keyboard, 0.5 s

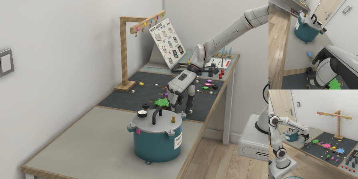R 209 748 1567, 0 100 0, -85 0 -53, 30, tips 21 31 176, 21 104 178, 9 61 105, -14 57 94, -30 55 85. Base. Camera 790, -1 37 93, 100 3 0

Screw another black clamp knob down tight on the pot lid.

> a1 f14 x15 thumb 1 7 -1 index 1 -7 -1 middle 0 0 -1 ring 0 0 -2
